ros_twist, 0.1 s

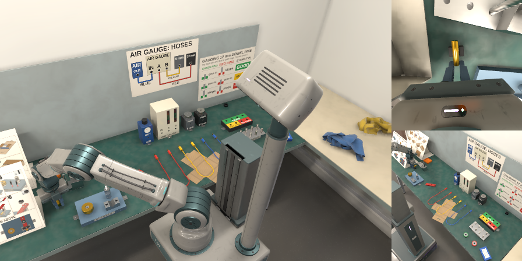R 411 -520 832, 0 0 -100, -100 -5 0, 13. Base. Camera 417 445 1908, -48 -61 -63, -80 60 3

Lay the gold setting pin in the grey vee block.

twist: {linear: {x: 0.002, y: -0.002, z: 0.194}, angular: {x: 0.00, y: 0.00, z: 0.00}}
gripper: {position: 0.007}
cmd_vel: {linear: {x: 0.000, y: 0.000}, angular: {z: 0.00}}
